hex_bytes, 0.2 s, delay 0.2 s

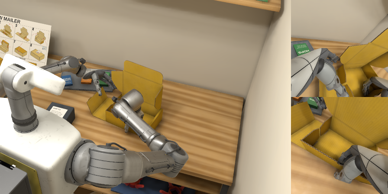R -9 1288 1207, -24 93 -27, 45 35 82, 19, tips 16 33 134, 25 68 135, 7 68 135, -11 69 132. L -119 1202 1392, 63 51 -59, -55 -25 -80, 104, tips 9 10 133, 25 -111 135, 6 -113 136, -11 -113 131. Base. Camera 2111, 4 67 74, 100 -6 0

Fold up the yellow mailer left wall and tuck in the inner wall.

8008008008008008008908008008007FF7F27FE80080080080080080074983B6E88147DE88A000800800800800800800800800800800800800800800800
